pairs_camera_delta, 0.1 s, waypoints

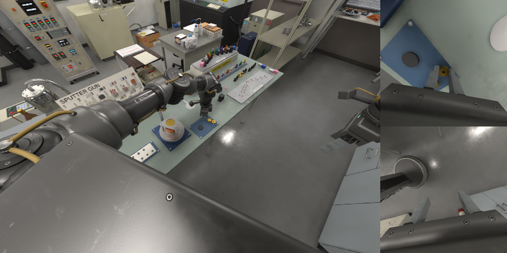R 460 50 410, 0 57 82, 80 -49 34, 69. L 90 -64 862, 0 57 82, 16 -81 56, 23. Base. Camera 1548, 0 -57 -82

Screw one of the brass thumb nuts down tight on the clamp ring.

R: position x=+0 y=+1 z=+0 rotation rx=+0.1 ry=+0.1 rz=+0.0 | L: position x=+0 y=-6 z=-8 rotation rx=-0.1 ry=+0.0 rz=-0.5 grip=-10 | base forward=+0 left=+0 turn_left=+0.0
